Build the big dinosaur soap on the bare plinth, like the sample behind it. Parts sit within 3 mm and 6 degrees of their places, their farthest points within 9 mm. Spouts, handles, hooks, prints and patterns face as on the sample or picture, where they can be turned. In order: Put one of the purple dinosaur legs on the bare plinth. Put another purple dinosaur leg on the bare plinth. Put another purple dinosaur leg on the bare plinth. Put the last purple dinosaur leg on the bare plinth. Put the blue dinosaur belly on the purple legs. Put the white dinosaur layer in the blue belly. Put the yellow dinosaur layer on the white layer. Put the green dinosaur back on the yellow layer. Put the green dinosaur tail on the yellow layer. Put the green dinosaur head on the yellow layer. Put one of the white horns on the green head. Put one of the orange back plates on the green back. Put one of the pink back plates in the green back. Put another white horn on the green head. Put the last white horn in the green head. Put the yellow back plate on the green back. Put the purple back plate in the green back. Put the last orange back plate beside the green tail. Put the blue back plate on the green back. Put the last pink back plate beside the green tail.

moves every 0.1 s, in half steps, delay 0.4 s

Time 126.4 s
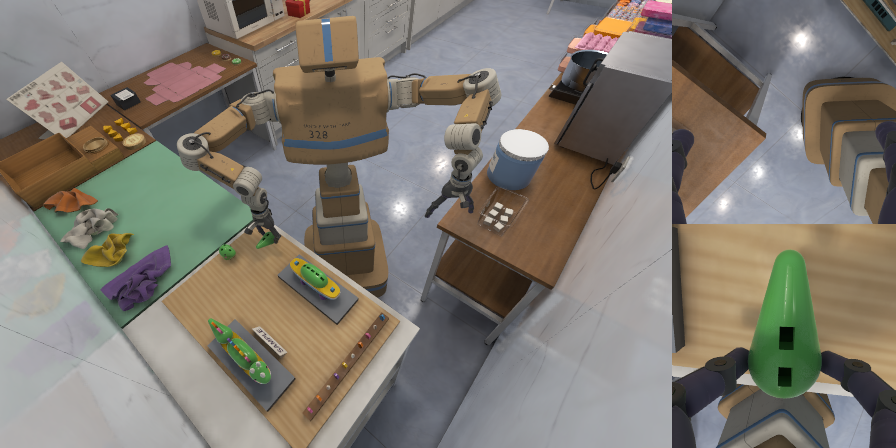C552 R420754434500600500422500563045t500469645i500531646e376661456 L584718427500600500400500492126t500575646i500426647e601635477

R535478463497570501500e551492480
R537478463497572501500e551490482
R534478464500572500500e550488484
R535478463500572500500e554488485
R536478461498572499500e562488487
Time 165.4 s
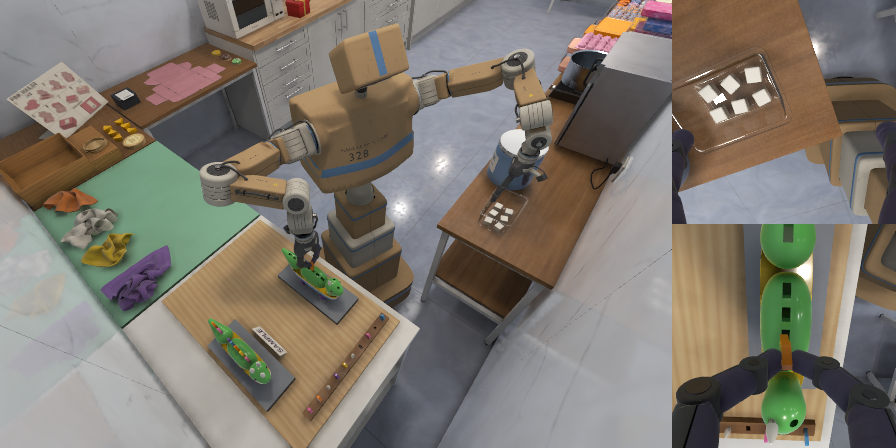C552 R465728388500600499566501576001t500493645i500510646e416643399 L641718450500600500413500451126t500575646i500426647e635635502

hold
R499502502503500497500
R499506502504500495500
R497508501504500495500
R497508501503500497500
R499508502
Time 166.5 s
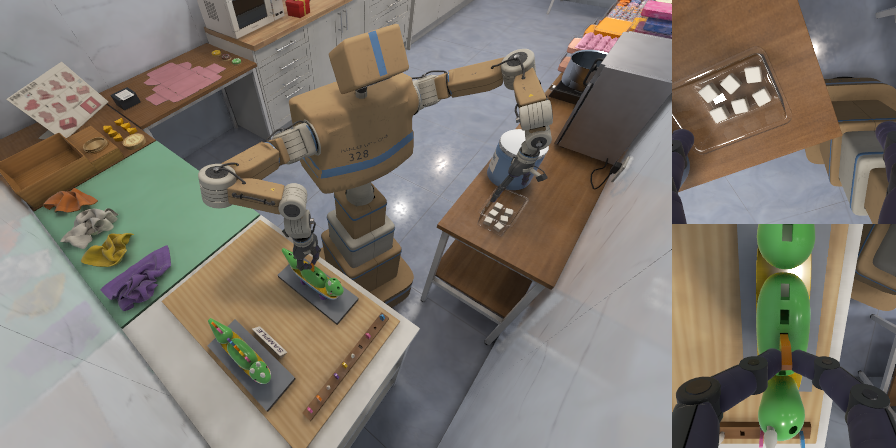C552 R465731388502600502565497576001t500492645i500510646e414645400 L641718450500600500413500451126t500575646i500426647e635635502

R498508504
R499508502
hold
R499498502
hold
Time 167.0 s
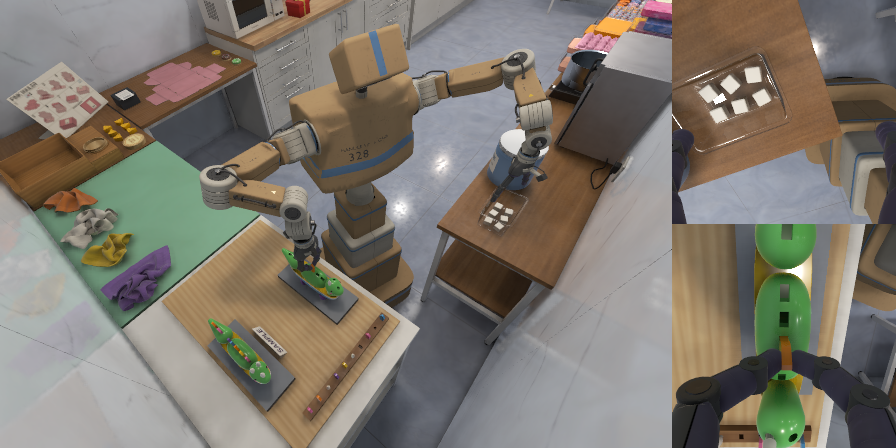C552 R465733388502600502565497576001t500492645i500510646e415646399 L641718450500600500413500451126t500575646i500426647e635635502

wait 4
Rt500513494i500477488
Rt500507497i500488495
Rt500499500i500500501
Rt500498500i500502500
Rt500496500i500504500
Ri500504499
Rt500497500
Rt500497500i500501500
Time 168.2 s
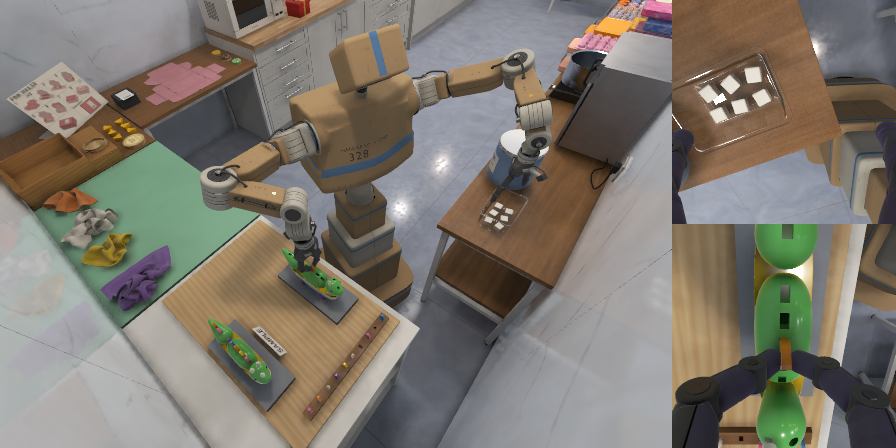C552 R465734388502600502565497576002t500491646i500510646e415647399 L641718450500600500413500451126t500575646i500426647e635635502

Rt500497500
Ri500500501
hold
R499486502i500501500
R499468502
R509454495
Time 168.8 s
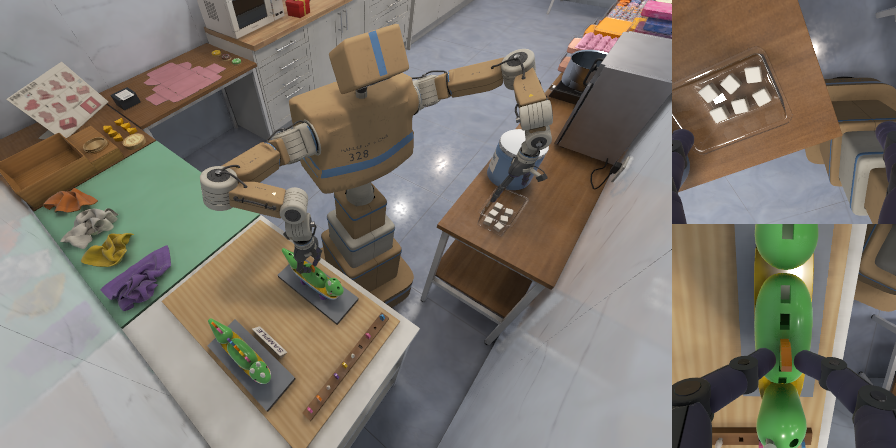C552 R465734388502600502565497576013t500485646i500515646e415647399 L641718450500600500413500451126t500575646i500426647e635635502

R519450484501500498500
R537458463499500497500e541460491
R556476443495500496500e561462482
R569496427492500494500e573478474
R576510421490500492500e576504469
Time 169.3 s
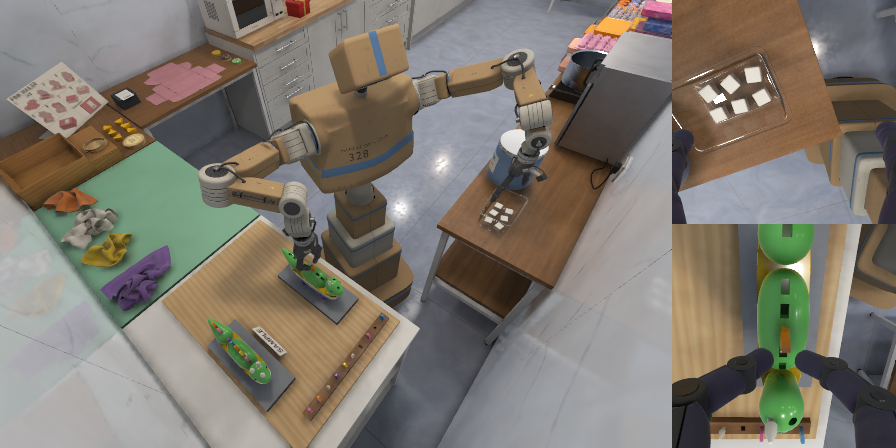C552 R466727387503600502565496576014t500484646i500516646e415645400 L641718450500600500413500451126t500575646i500426647e635635502

R577518417489500491500
R579524418489500491500
R579528418489500489500
R579532420488500488500
R569544427487500490500
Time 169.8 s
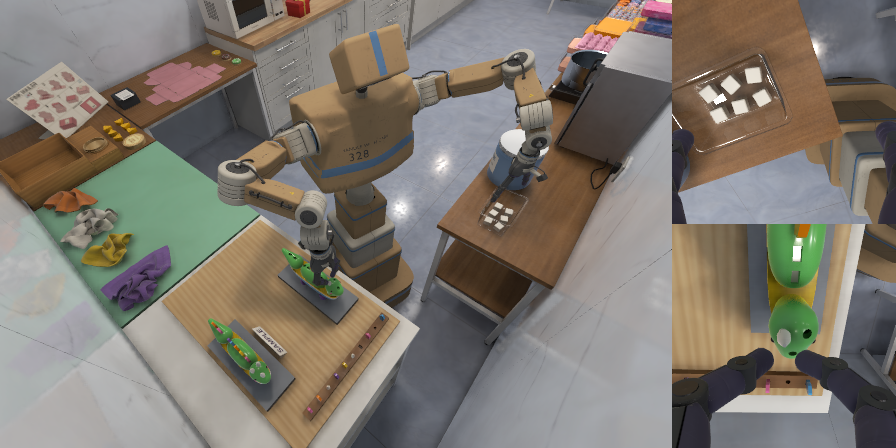C552 R483725369507600498565497576014t500484646i500516646e429639395 L641718450500600500413500451126t500575646i500426647e635635502

R561560436489500491500
R546576452489500491500
R532590464490502492500
R517588479492502494500
R508576490
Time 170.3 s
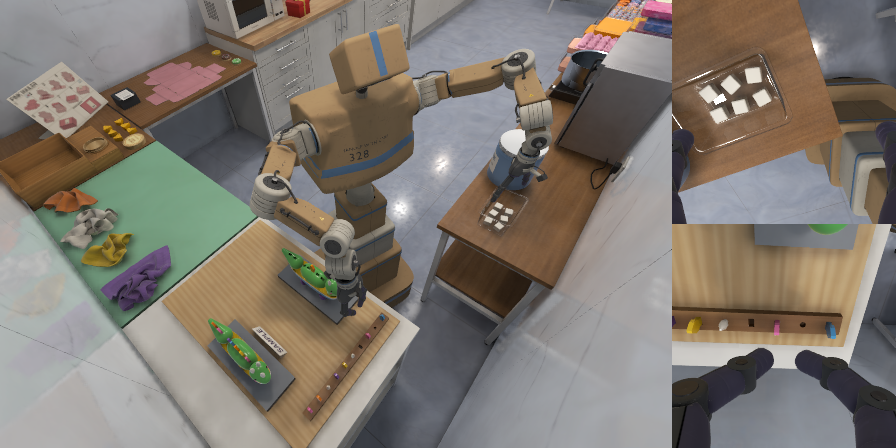C552 R503734348515598489564498577014t500484646i500516646e449646389 L641718450500600500413500451126t500575646i500426647e635635502

R503554499497500497500
R499532502
R497514503
hold
hold
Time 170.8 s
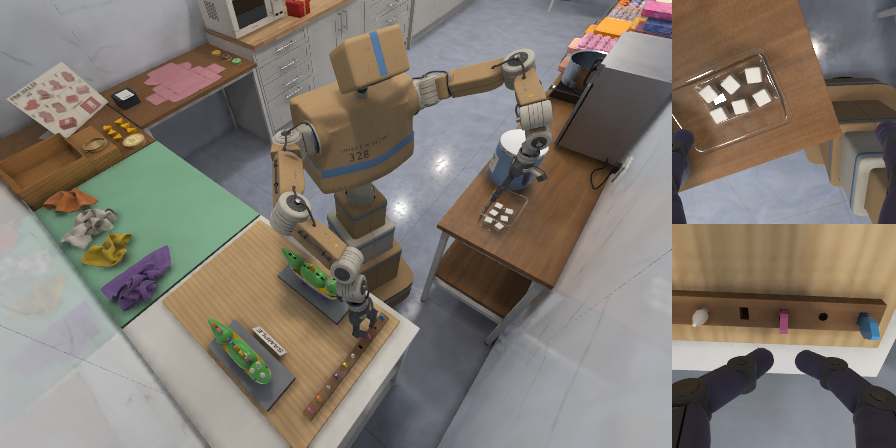C552 R510755341519597484564500576014t500484646i500516646e459661387 L641718450500600500413500451126t500575646i500426647e635635502

R499500502
R499508502
R498516504499500502500
R497520503
R497520503
R497516503
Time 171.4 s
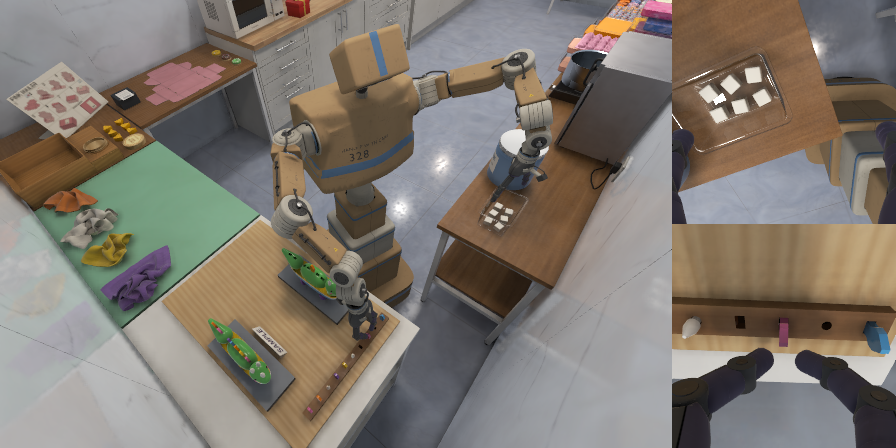C552 R510759341520597484564499576014t500484646i500516646e460664387 L641718450500600500413500451126t500575646i500426647e635635502

R498510504
R499504502
hold
hold
hold
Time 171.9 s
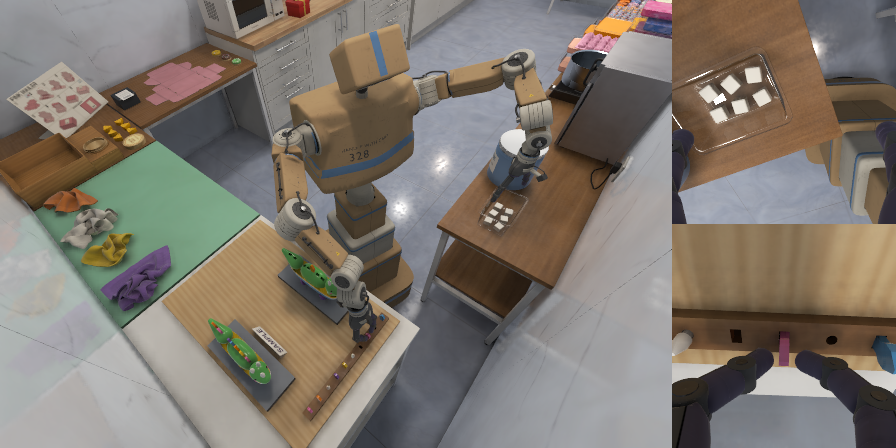C552 R510764341519597484565500576014t500484646i500516646e462668387 L641718450500600500413500451126t500575646i500426647e635635502

hold
hold
hold
R497496503
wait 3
Rt500505500i500496500
hold
Rt500505500i500496500
Rt500505500i500495500
Rt500505500
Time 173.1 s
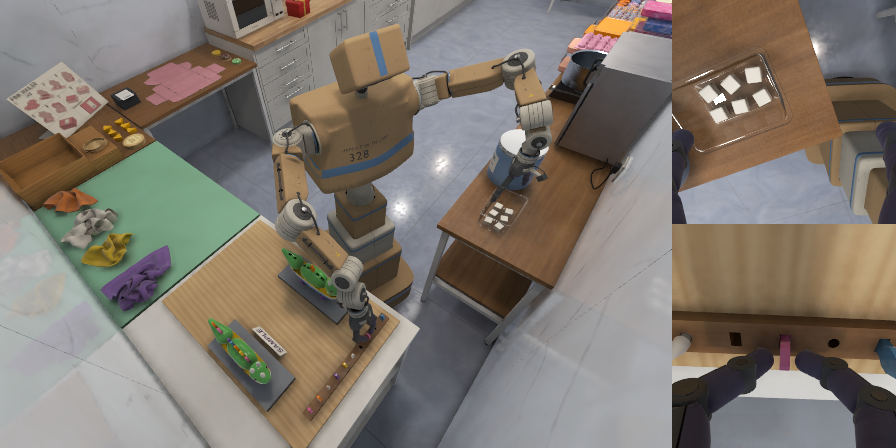C552 R510765341519597483564500576014t500485646i500516646e462669387 L641718450500600500413500451126t500575646i500426647e635635502

Rt500502499i500497499
Rt500507496i500488494
Rt500513493i500479489
Rt500515492i500477488
hold
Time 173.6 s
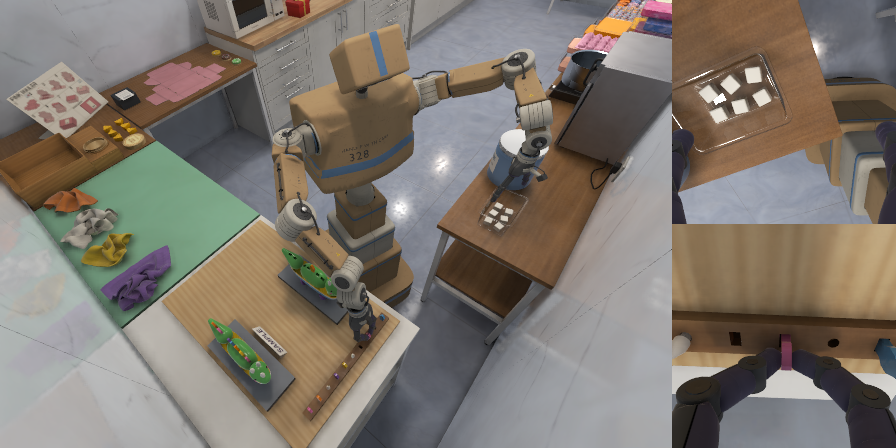C552 R510765341519597483564500576004t500491647i500512647e462669387 L641718450500600500413500451126t500575646i500426647e635635502

hold
R497480501
R497458503
R492432510
R483412519
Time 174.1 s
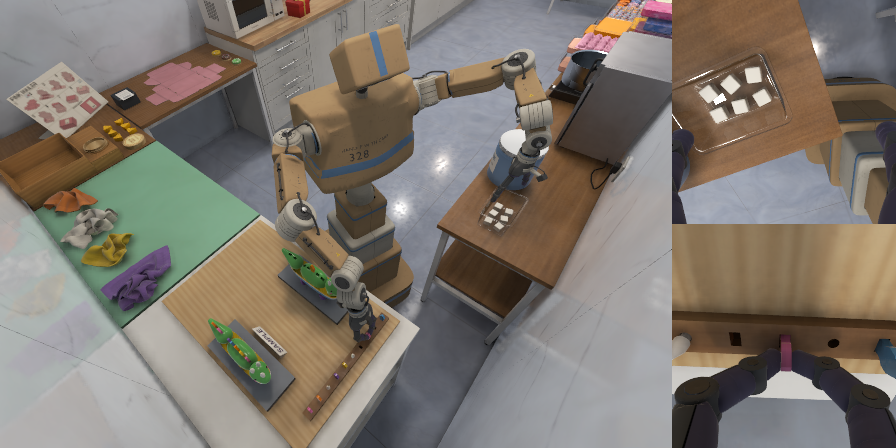C552 R510765341519597483564500576001t500492645i500510646e462669387 L641718450500600500413500451126t500575646i500426647e635635502

R468404536
R454404553
R442408567
R435416573
R433422574
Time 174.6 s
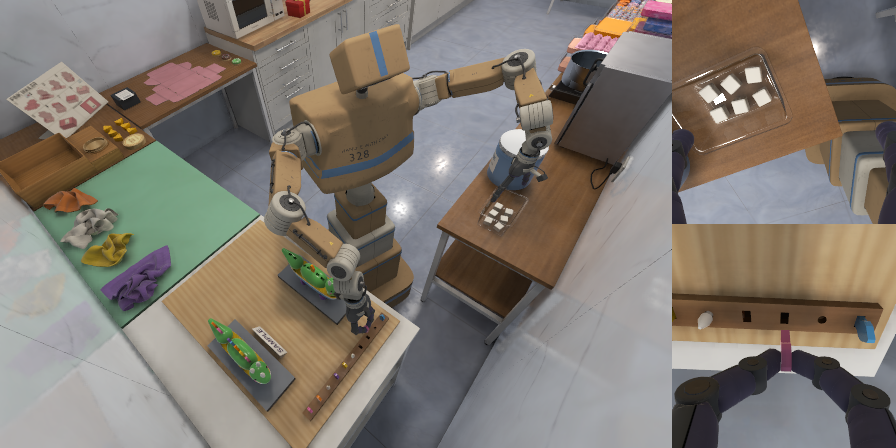C552 R508750343520597483564500576001t500492645i500510646e456660387 L641718450500600500413500451126t500575646i500426647e635635502

R432424576e422464533
R434426576e426468537
R431430578e427474541
R436452571e436484539
R445480564e448496532
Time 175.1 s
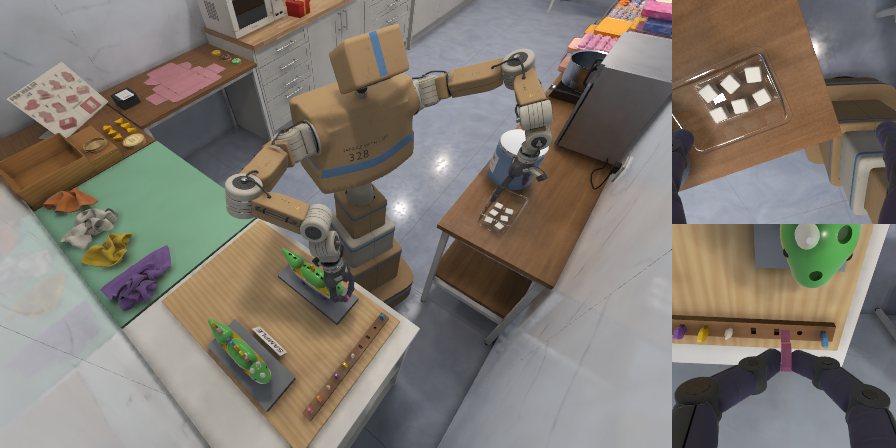C552 R492728360520596482565501576001t500492645i500510646e432647391 L641718450500600500413500451126t500575646i500426647e635635502

R458518550e462516519
R467548538e473532508
R479564524
R490560513
R497542507
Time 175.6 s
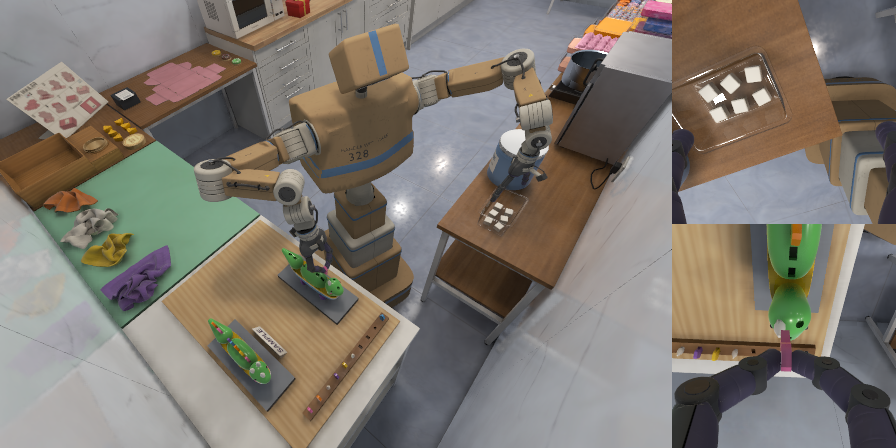C552 R477716377520596482564501576001t500492645i500510646e413642402 L641718450500600500413500451126t500575646i500426647e635635502

R498524506
R498508504498502499500
hold
hold
hold
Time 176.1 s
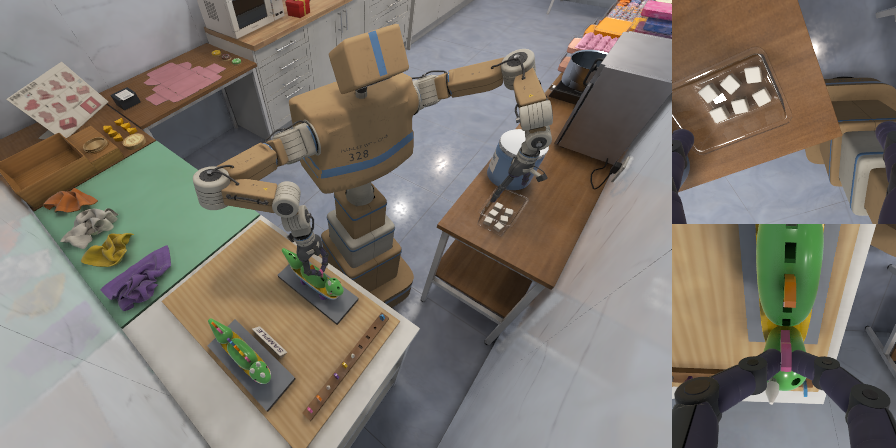C552 R473730381519597483564500576001t500492645i500510646e409650402 L641718450500600500413500451126t500575646i500426647e635635502

hold
R501498503
R504498502
hold
hold
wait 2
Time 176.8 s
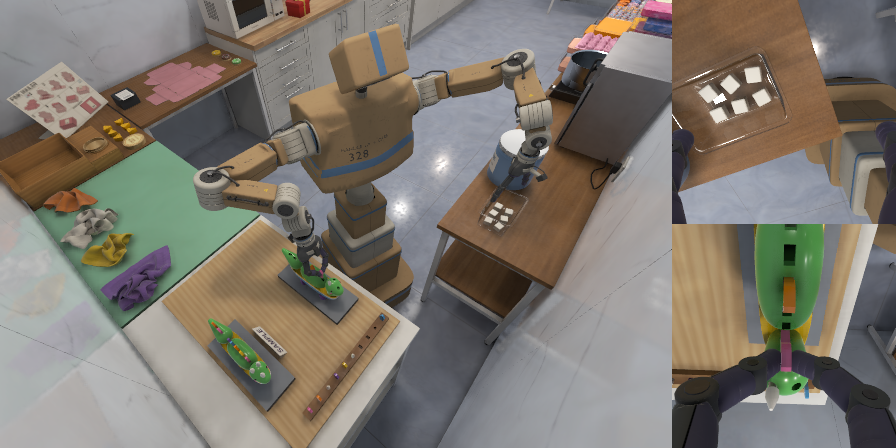C552 R473731381519597483565500576001t500492645i500510646e409651402 L641718450500600500413500451126t500575646i500426647e635635502

R497500503503498499500
R497504503
R497506503503498499500
R499508502503498499500
R499508502
R499506502
R498506504
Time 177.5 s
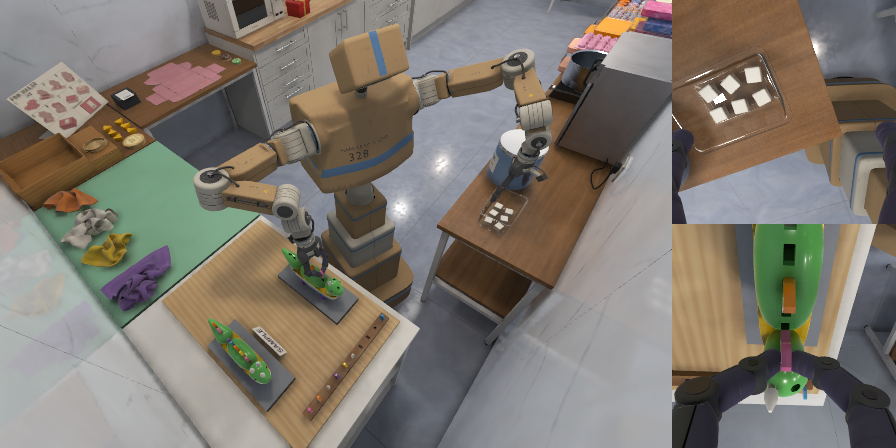C552 R473732381520597484564499576001t500492645i500510646e408651402 L641718450500600500413500451126t500575646i500426647e635635502

R498508504
R499508502
R499508502
R499510502
R498510504
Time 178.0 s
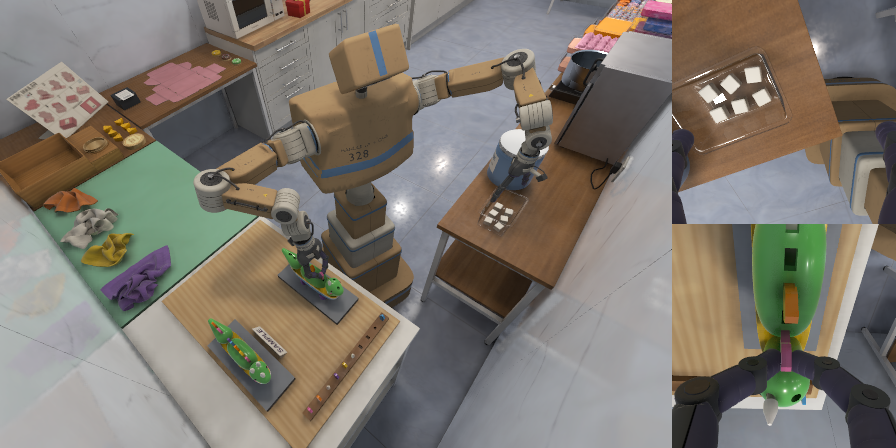C552 R473735381521597485564498577001t500492645i500510646e408652402 L641718450500600500413500451126t500575646i500426647e635635502

R498510504
R498508504
R499506502
hold
R499498502
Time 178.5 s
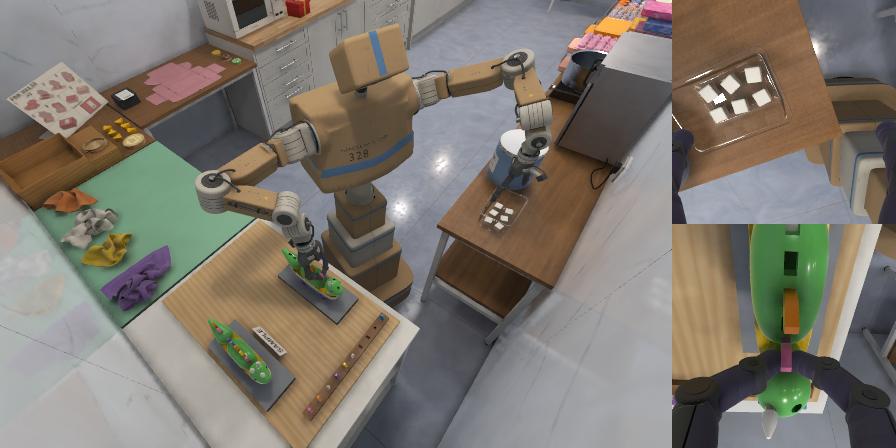C552 R473737381521597485564498577001t500492645i500510646e408653402 L641718450500600500413500451126t500575646i500426647e635635502

hold
hold
R498498504
hold
hold
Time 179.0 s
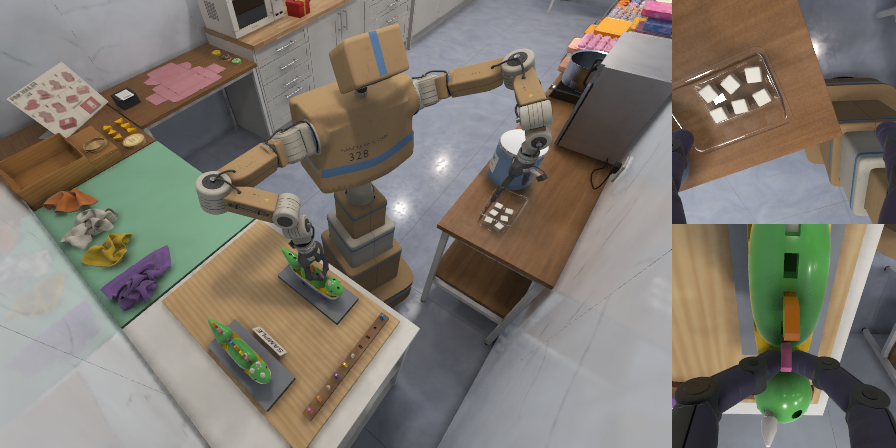C552 R473738381521597485564498577001t500492645i500510646e409654401 L641718450500600500413500451126t500575646i500426647e635635502

Rt500512494i500480490
Rt500506498i500490496
Rt500499500i500501500
Rt500498500i500503500
Rt500496500i500504500
Rt500491500i500507500
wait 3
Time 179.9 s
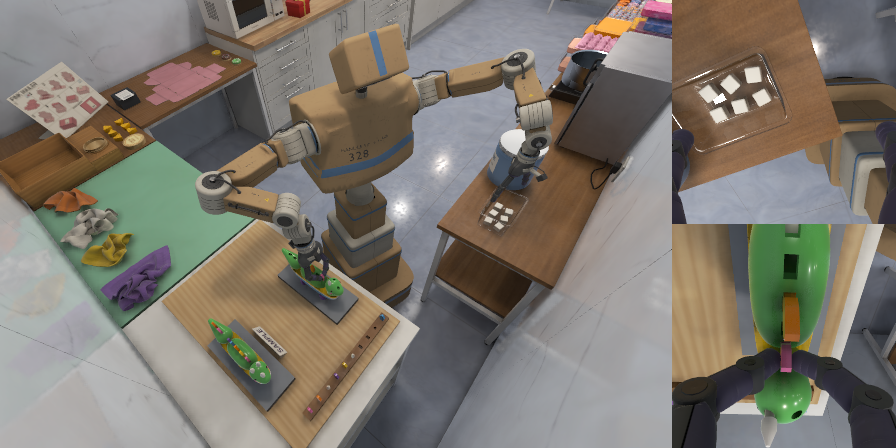C552 R473738381521597486564498577005t500490645i500512646e408654401 L641718450500600500413500451126t500575646i500426647e635635502

hold
R499496502
R499484502
R499468502
R496460498
R490460492500498500500
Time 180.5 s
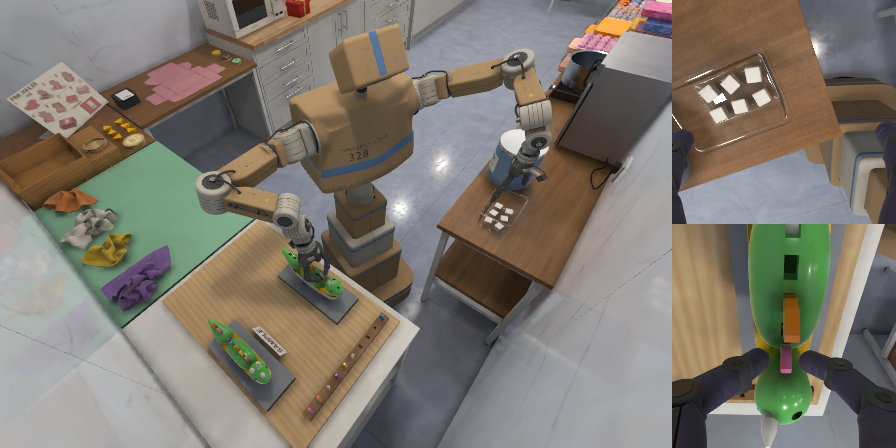C552 R473738381521597486564498577020t500481645i500519646e409654401 L641718450500600500413500451126t500575646i500426647e635635502

R477472473498490504500
R461488453494476508500
R450500443489458515500
R448506442487444521500
R449510440487434527500
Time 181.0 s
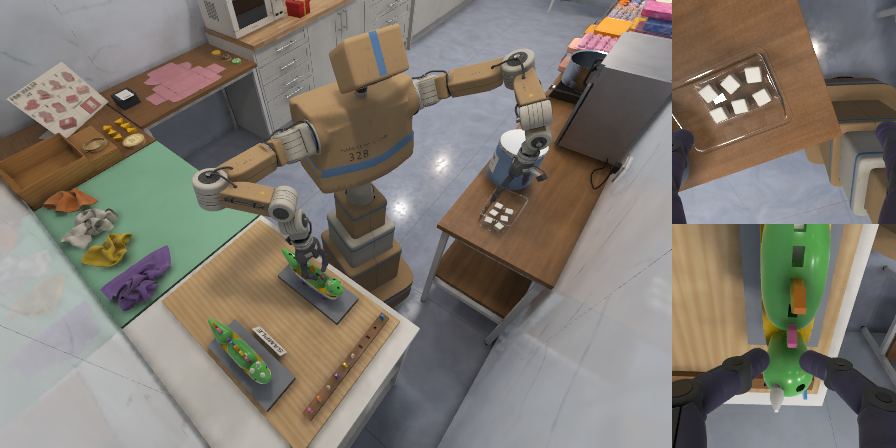C552 R471731380521597486563498578020t500481645i500519646e407652403 L641718450500600500413500451126t500575646i500426647e635635502

R453512442487432527500e521488485
R451512441487428527500e521488487
R452512443489430526500
R449512444492430529500
R450512443492430529500
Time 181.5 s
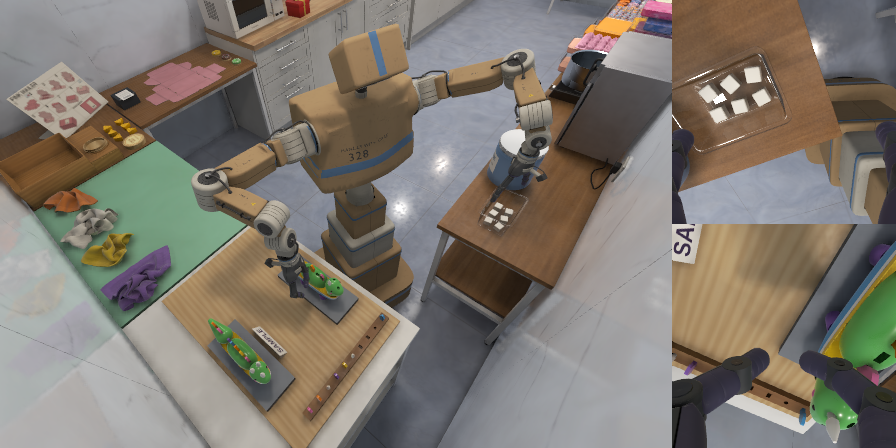C552 R457733362510598484515514598020t500481645i500519646e407652403 L641718450500600500413500451126t500575646i500426647e635635502

R453512442495432528500
R452512443497432529500e533508477
R451512441499432528500e533516477
R449514440500436526500e539516475
R453512442500450522500e540518476
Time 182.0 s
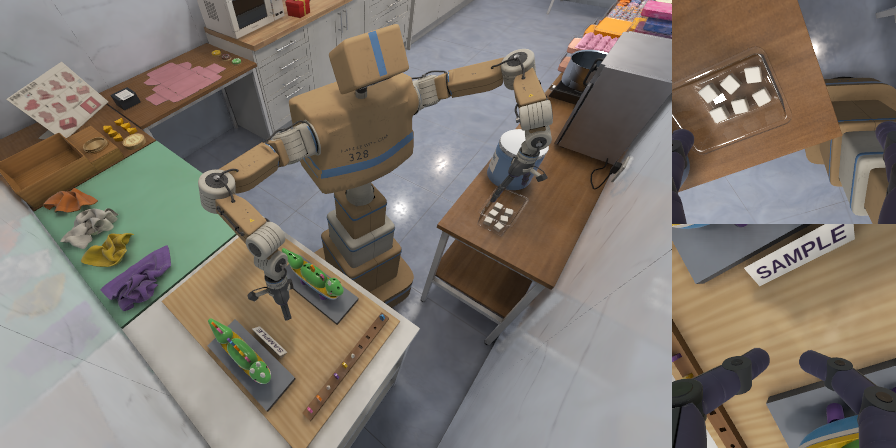C552 R445736348499598481457517589020t500481645i500519646e412651400 L641718450500600500413500451126t500575646i500426647e635635502

R458510450498470514500e537520479
R471506466500486506500e528518485
R482502482e520518489
R492498492497498501500
hold
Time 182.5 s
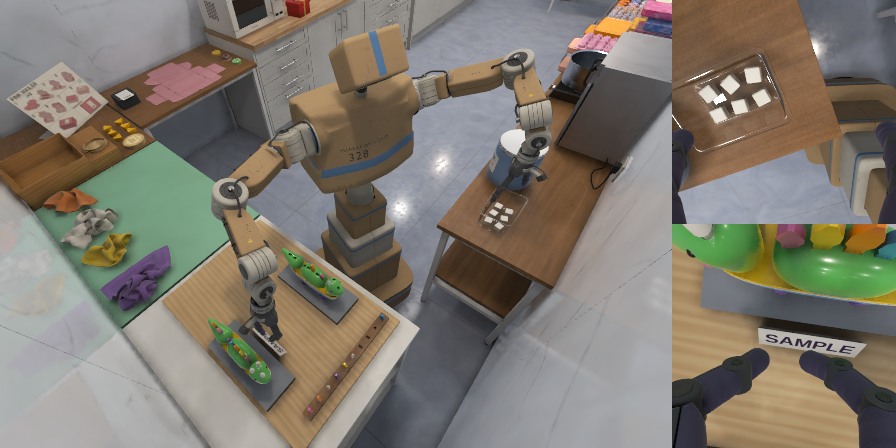C552 R432741332488597479416501554020t500481645i500519646e420654395 L641718450500600500413500451126t500575646i500426647e635635502

hold
R500496504
hold
B500498506
B499494520
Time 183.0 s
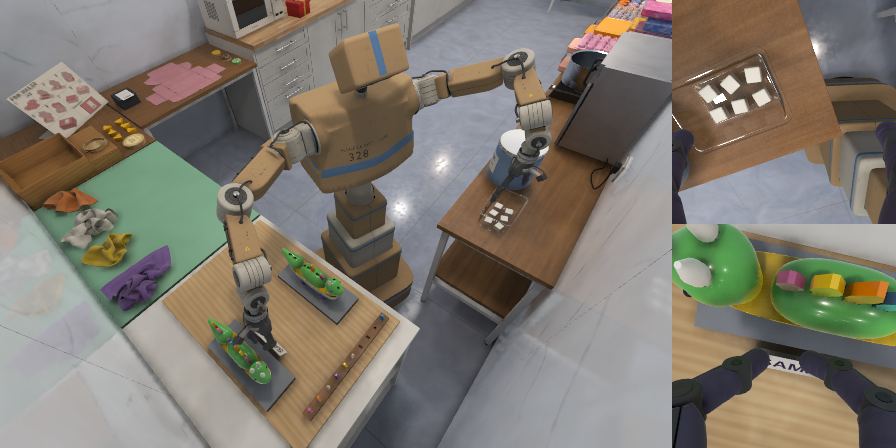C552 R428742328487597478414500550020t500481645i500519646e423657393 L641718450500600500413500451126t500575646i500426647e635634502

B498488537
B497483552
B496480563
B496479567
B496478568
B497480561
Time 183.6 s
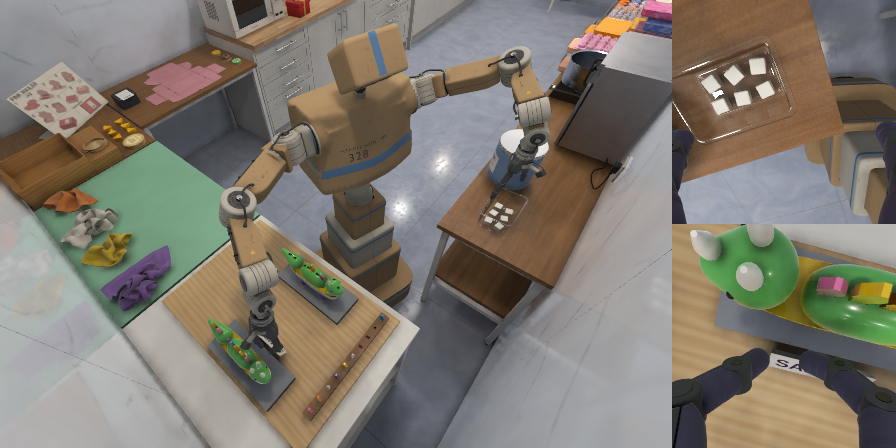C552 R436742323488596477411500546020t500481645i500519646e426657387 L641718456500600500416500446126t500575646i500426647e633634508

B497483551
B498489536
B499495517
R500494504500500500500
hold
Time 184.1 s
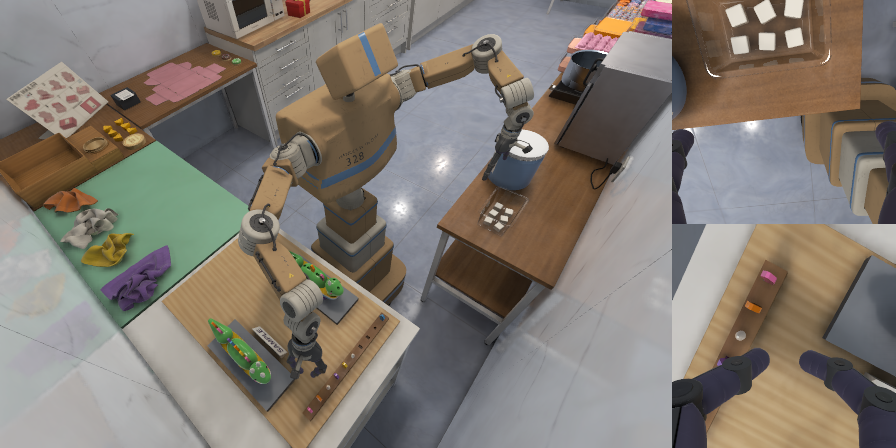C552 R468742306494597475403500524020t500481645i500519646e444657367 L637718483500600500431500428126t500575646i500426647e617634532

hold
R498498504
hold
hold
hold
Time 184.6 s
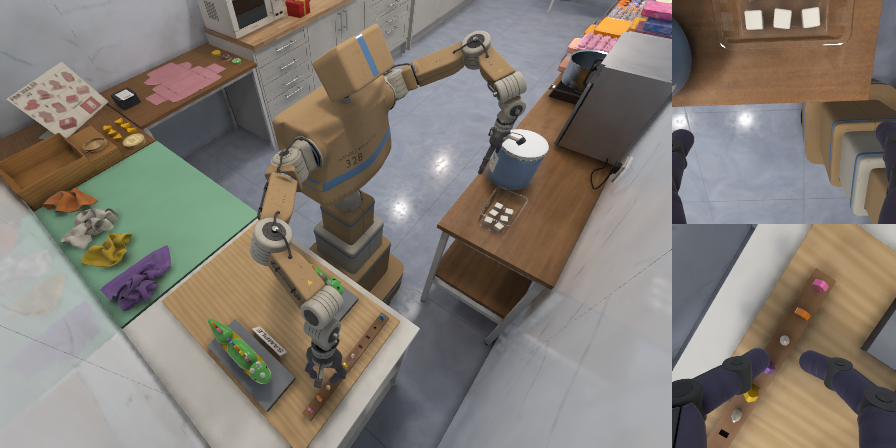C552 R478742303495597475402500518020t500481645i500519646e450657362 L636718491500600500436500424126t500575646i500426647e612635538

R498512504
R498528504
R498536504
R498538504
R498540504
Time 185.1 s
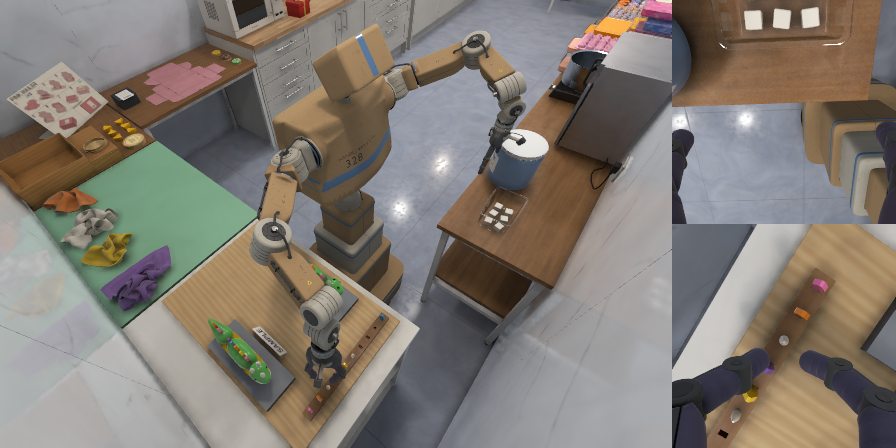C552 R478742303495597475402500518020t500481645i500519646e450657362 L635718490500600500435500424126t500575646i500426647e612634538

R498542504
R498540504
R498538504
R498534504
R498530504
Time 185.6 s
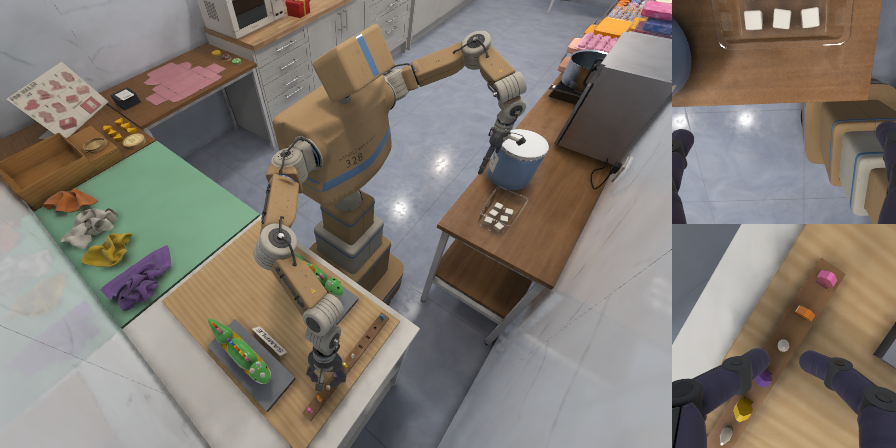C552 R478753303495597475402500518020t500481645i500519646e452662361 L635718490500600500435500424126t500575646i500426647e612634538

R498526504
R500522504
R500514504
R498508504
hold
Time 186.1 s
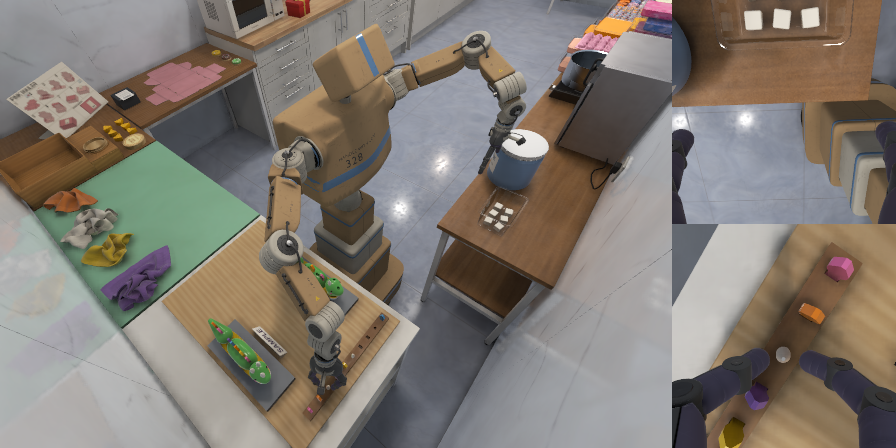C552 R477763303495597475402500518020t500481645i500519646e454668361 L635718490500600500435500424126t500575646i500426647e612634538

hold
hold
hold
hold
hold
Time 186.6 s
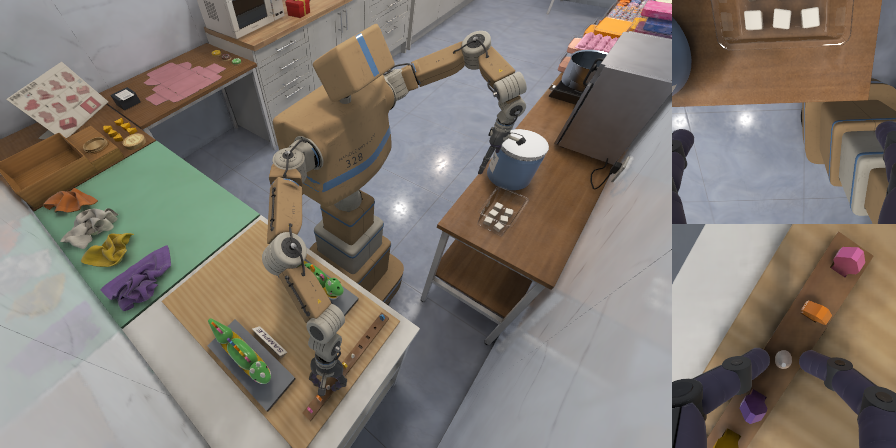C552 R477767303495597475402500518020t500481645i500519646e456671362 L635718490500600500435500424126t500575646i500426647e612634538

hold
Rt500504501i500496501
hold
Rt500504500i500496500
Rt500506500i500494500
Ri500494500
Rt500505500i500494500
Rt500504498i500493497
R498496504t500509495i500486493
Rt500513493i500480489
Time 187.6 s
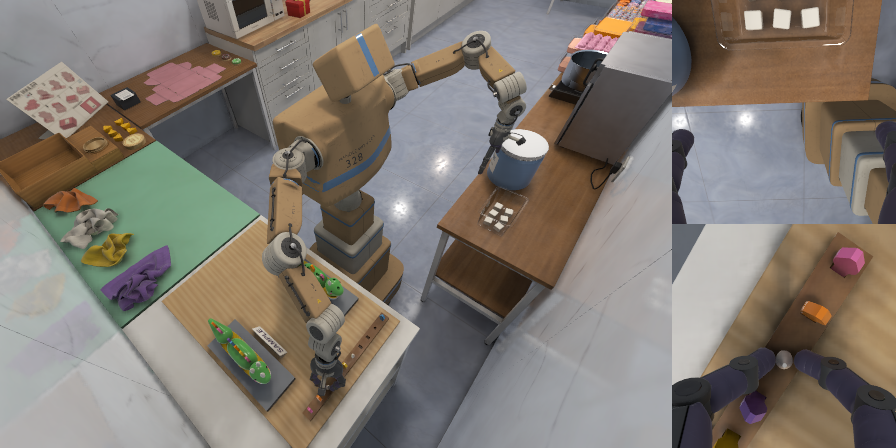C552 R477767303495597475402500518011t500487646i500514647e456671362 L635718490500600500435500424126t500575646i500426647e612634538

Ri500481491
Rt500513494i500481491
hold
hold
R500478504
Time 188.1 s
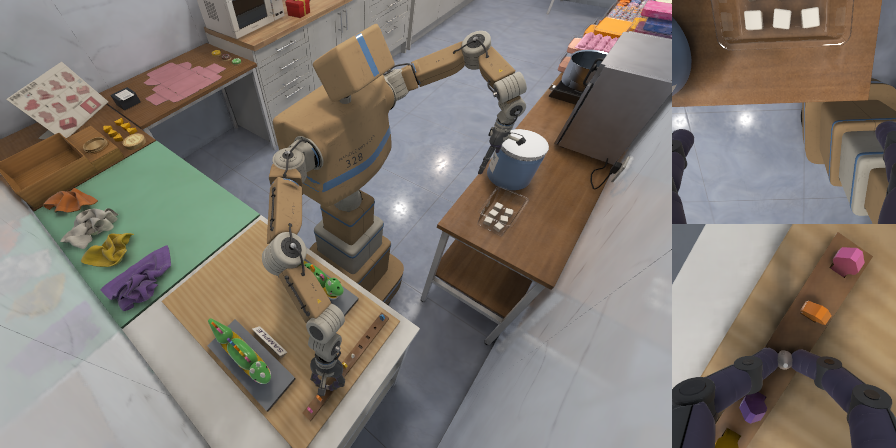C552 R477767303495597475402500518006t500489646i500512646e456671362 L635718490500600500435500424126t500575646i500426647e612634538

R500456506500502500500
R499432513500506500500
R500414522500512500500
R504404543500522500500
R507404566500534500500
R509416588501544503500
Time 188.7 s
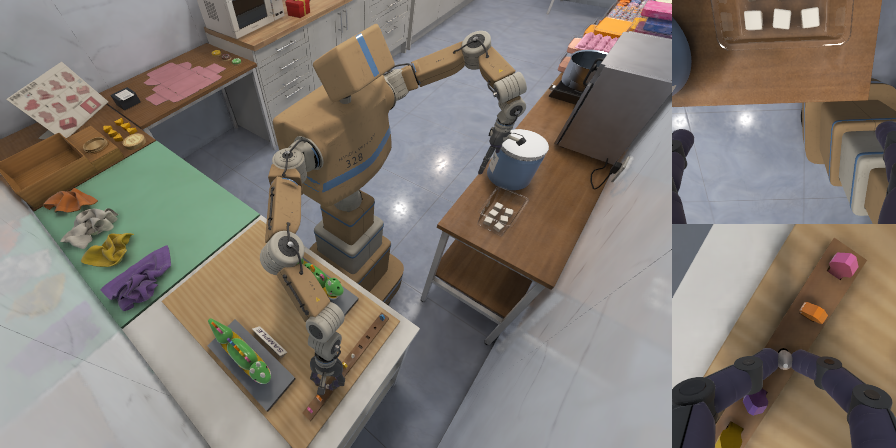C552 R478763303495597475402500518006t500489646i500512646e454669361 L635718490500600500435500424126t500575646i500426647e612634538

R510430602501550503500e498454506
R511446609502550501500e510446506
R511454615502552501500e520440508
R509458619504552502500e532436511
R509458620504552502500e535432515
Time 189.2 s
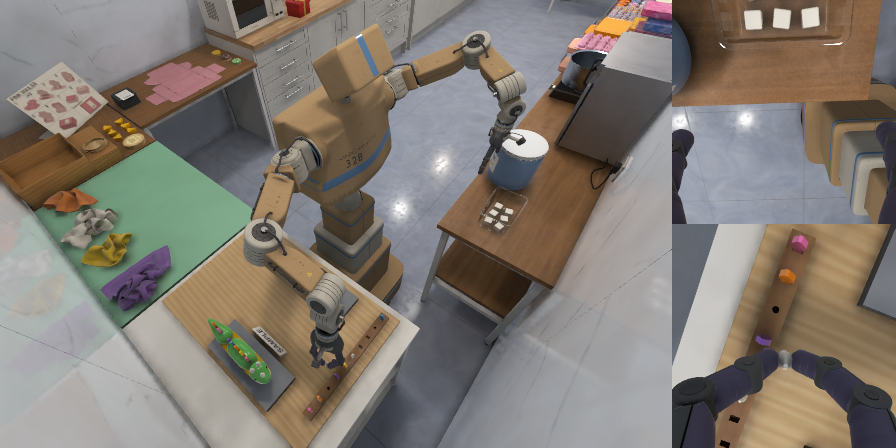C552 R479741316490596475409501541006t500489646i500512646e445657362 L635718490500600500435500424126t500575646i500426647e612634538

R509458620504552502500e536438517
R509458620502552501500e539442521
R508466616503544503500e542440524
R508474607504534502500e541446526
R505492588504522502500e535470515
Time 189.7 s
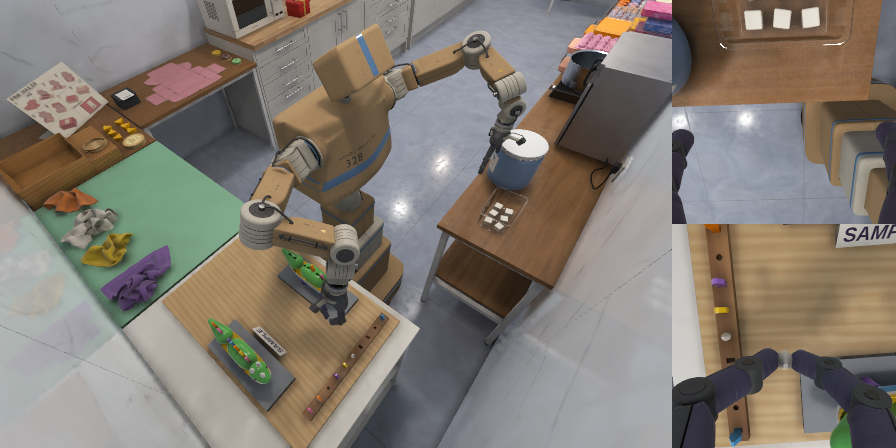C552 R482729344481596482435501576006t500489646i500512646e447642365 L635718490500600500435500424126t500575646i500426647e612634538

R503508566504512502500e531492504
R501518539
R499516517
R500508506
R498502504
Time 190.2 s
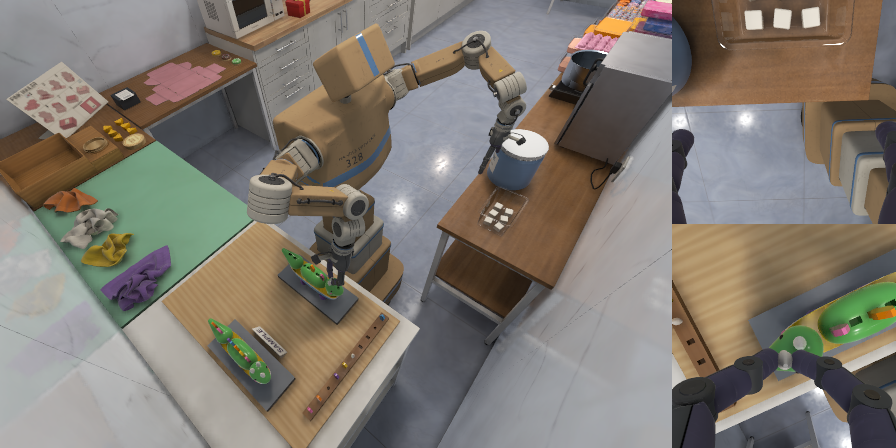C552 R484722372476596489464502593006t500489646i500512646e455628370 L636718491500600500435500424126t500575646i500426647e612634538

hold
hold
hold
hold
hold
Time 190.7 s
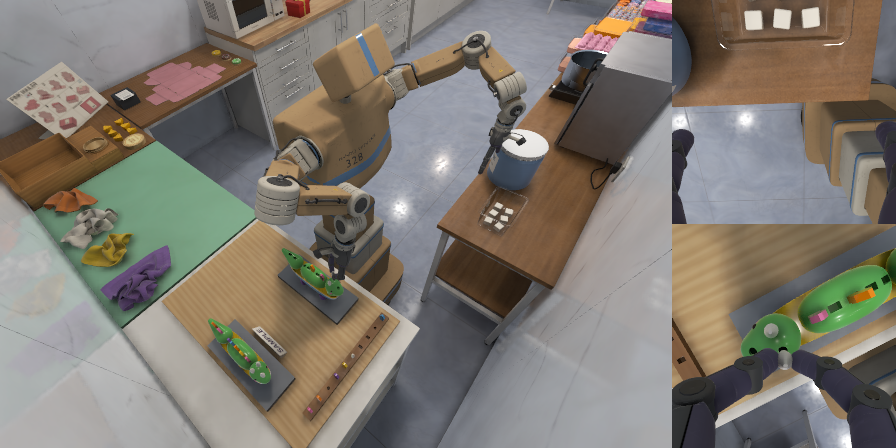C552 R484726377475596491466500594006t500489646i500512646e459629370 L636718491500600500435500424126t500575646i500426647e612634538

R498500499
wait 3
R499500502
R499504502501502498500
R497506501
R497506501
R497508501
R497508501
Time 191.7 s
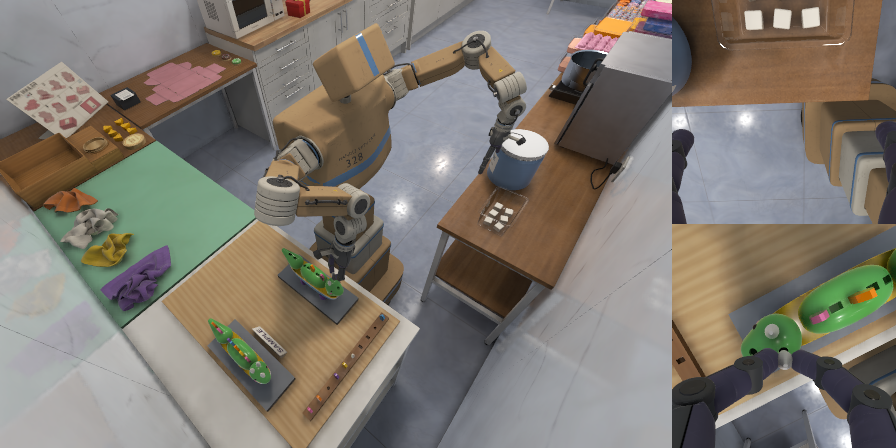C552 R484726376475596491466500594006t500489646i500512646e459630370 L636718491500600500435500424126t500575646i500426647e612634538

R497508501
R499508502
R499508502
R498508504
R497510503
